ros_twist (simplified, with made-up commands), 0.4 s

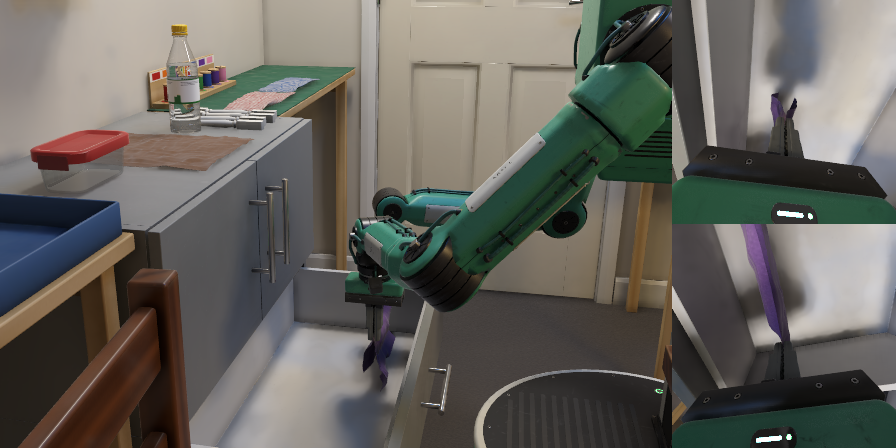R 499 -227 428, 0 0 -100, 100 0 0, 2. L 496 -30 432, 0 0 -100, 100 0 0, 2. Base. Camera 258 1330 1127, 21 -92 -32, -97 -23 0

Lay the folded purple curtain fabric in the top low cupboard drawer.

right_twist: {linear: {x: 0.050, y: 0.000, z: -0.036}, angular: {x: 0.00, y: 0.00, z: 0.00}}
right_gripper: {position: 0.000}
left_twist: {linear: {x: 0.045, y: 0.001, z: -0.036}, angular: {x: 0.00, y: 0.00, z: 0.00}}
left_gripper: {position: 0.000}
cmd_vel: {linear: {x: 0.000, y: 0.000}, angular: {z: 0.000}}
